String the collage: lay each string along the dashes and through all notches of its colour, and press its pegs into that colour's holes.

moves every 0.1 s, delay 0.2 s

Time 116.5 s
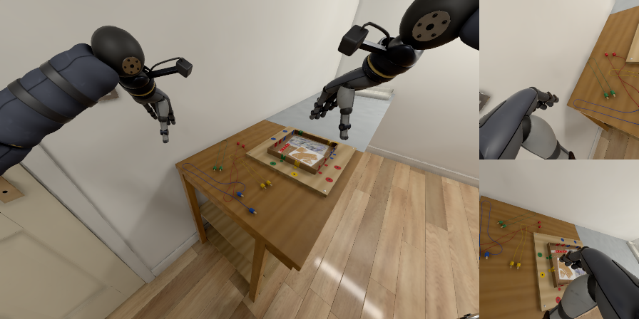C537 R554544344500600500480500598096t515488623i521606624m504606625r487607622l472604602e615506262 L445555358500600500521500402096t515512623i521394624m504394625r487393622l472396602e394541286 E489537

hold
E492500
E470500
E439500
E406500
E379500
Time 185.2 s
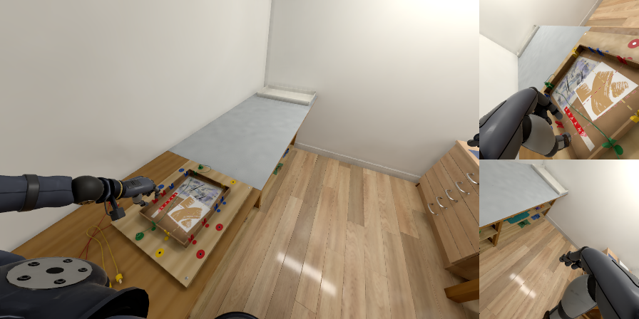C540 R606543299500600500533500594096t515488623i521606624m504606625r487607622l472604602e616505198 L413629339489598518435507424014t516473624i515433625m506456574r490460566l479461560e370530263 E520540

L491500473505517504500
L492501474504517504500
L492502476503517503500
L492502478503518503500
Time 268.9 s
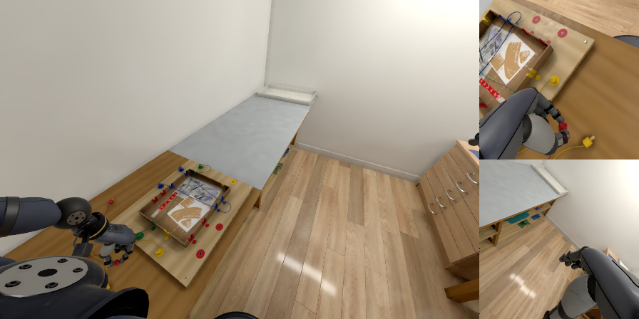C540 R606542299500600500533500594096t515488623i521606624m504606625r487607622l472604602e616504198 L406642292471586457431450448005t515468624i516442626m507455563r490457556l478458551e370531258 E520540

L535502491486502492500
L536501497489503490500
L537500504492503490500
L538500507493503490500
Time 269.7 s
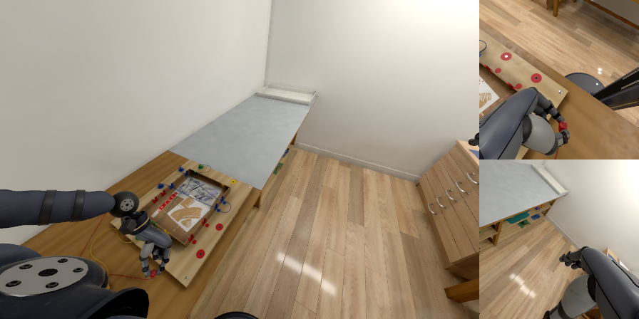C540 R606542299500600500533500594096t515488623i521606624m504606625r487607622l472604602e616504197 L437642287487571431415456470005t515468624i516442626m507455563r490457556l478458551e369552277 E520540

L538498517496503490500
L534497527499504490500
L530496536503505490500
L528496542505505489500e520521525
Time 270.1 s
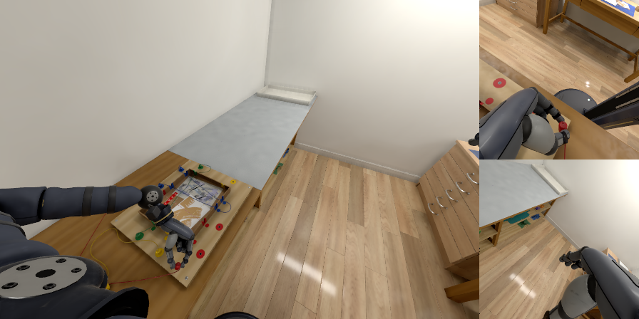C540 R606542299500600500533500594096t515488623i521606624m504606625r487607622l472604602e616504197 L454641293494567426408467478005t515468624i516442626m507455563r490457556l478458551e374566288 E520540

L526496543505505489500
L524498543505506490500t501491498i502510497
L523502541505506490500t501490497i502512496
L519509537505507492500t501491498i502510497
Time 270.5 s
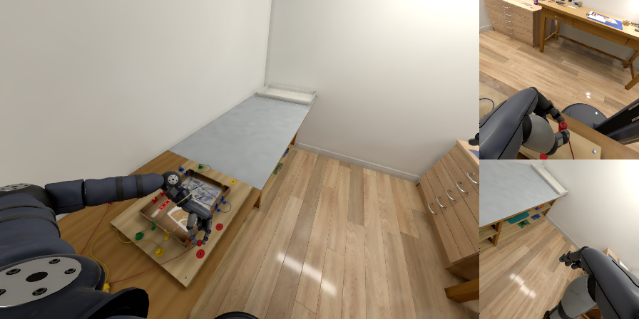C540 R606542299500600500533500594096t515488623i521606624m504606625r487607622l472604602e616504197 L467640310499571430403483484005t515468624i516442626m507455563r490457556l478458551e383576299 E520540

L515515533505508494500t501489497i502512496
L512517528505507495500t501487496i502513495
L509515522504506496500t501485496i502515494
L505509512503504498500t501483495i502517493
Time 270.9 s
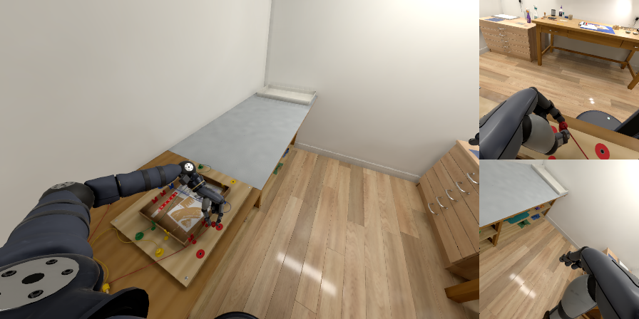C540 R606542299500600500533500594096t515488623i521606624m504606625r487607622l472604602e615504197 L475643327501576435400496494005t515468624i517442626m507455563r490457556l478458551e395586308 E520540

Lt502485496i502515495
Lt502487496i502513495
Lt501492498i501509497
hold
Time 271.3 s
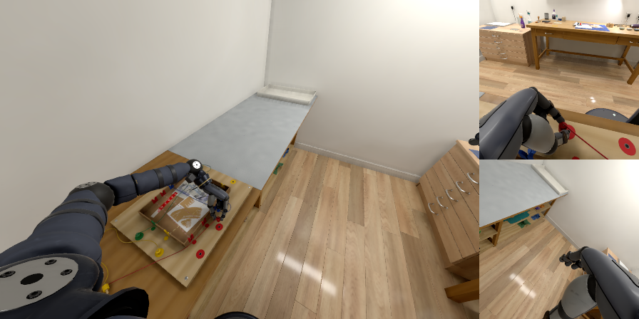C540 R606542299500600500533500594096t515488623i521606624m504606625r487607622l472604602e615504197 L478648334500579438400500500004t515468624i516443625m507455563r490457556l478458551e401589312 E520540

hold
hold
L501501495
L502503491t501489497i502511496
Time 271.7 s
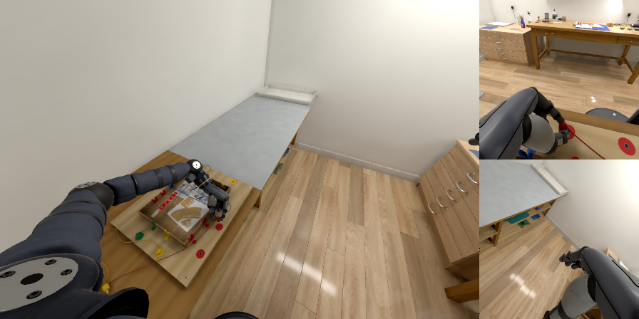C540 R606542299500600500533500594096t515488623i521606624m504606625r487607622l472604602e615504197 L478648334500579438400500500005t515469624i516442626m507455563r490457556l478458551e401589312 E520540

L501504491500500501500t501488497i502512496e497497499
L501504493
L501503497
L500503499
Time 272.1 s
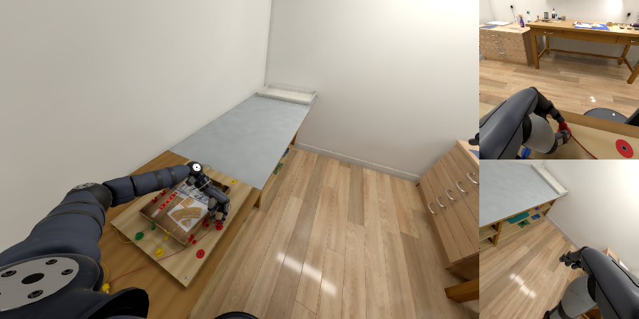C540 R606542299500600500533500594096t515488623i521606624m504606625r487607622l472604602e616504198 L478649331500579438400499500005t515468624i516443625m507455563r490457556l478458551e400589311 E520540

L500504500501500500500
L500505500
L500506500
L500506500
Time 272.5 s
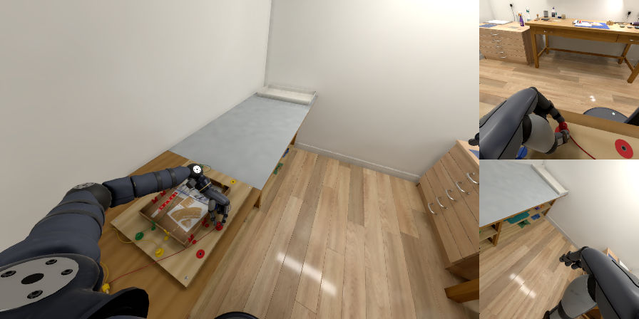C540 R606542299500600500533500594096t515488623i521606624m504606625r487607622l472604602e616504197 L478650330499579439400499500004t515468624i516442626m507455563r490457556l478458551e400589311 E520540

L500505500t501487496i503514495
L500504500t501485495i503516494
Lt502481494i503519493
Lt502479493i503521491
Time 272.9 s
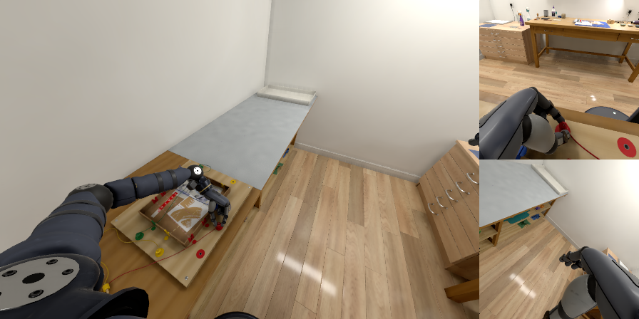C540 R606542299500600500533500594096t515488623i521606624m504606625r487607622l472604602e616504198 L478652330499579439400499500004t515468624i516443626m507455563r490457556l478458551e401590311 E520540

L500502499t502476491i503524489
Lt502474490i505526488
Lt503470487i506529485
L499504499t503464483i507535480
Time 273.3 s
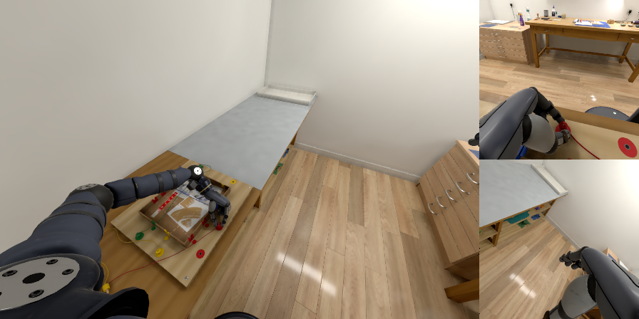C540 R606542299500600500533500594096t515488623i521606624m504606625r487607622l472604602e615504198 L479653330499579439400499500004t516468624i516443626m507455563r490457556l478458551e401590311 E520540

L499506499t504463482i508536479
L499508500
L498510500
L498511499
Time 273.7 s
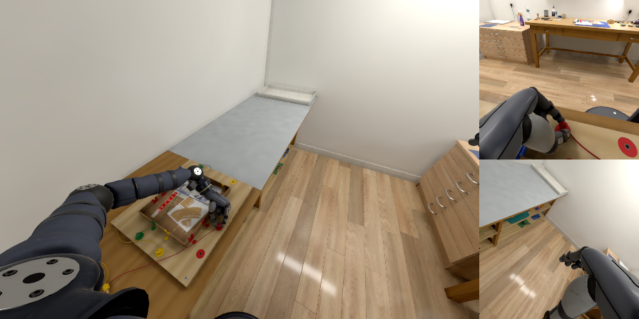C540 R606542299500600500533500594096t515488623i521606624m504606625r487607622l472604602e616504198 L479653330500579439400499500003t516467624i516443626m507455563r490457556l478458551e401591311 E520540

L498510499
L498510499
hold
hold
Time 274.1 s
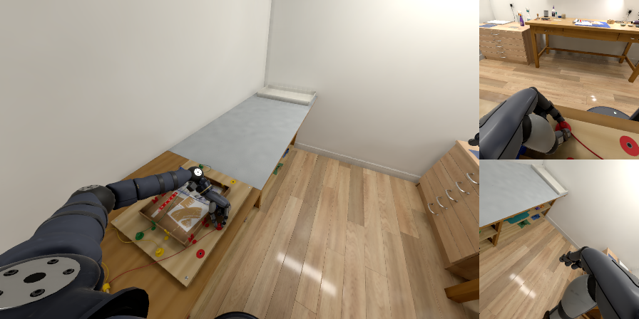C540 R606542299500600500533500594096t515488623i521606624m504606625r487607622l472604602e616505198 L478654331500579439400500500003t517467624i516443626m507455563r490457556l478458551e402591311 E520540

L499505499t501472488i505528486
L500500499500500500500t500490497i501510496
L500500500t500501500i500499500
L500499501t501502500i500498500
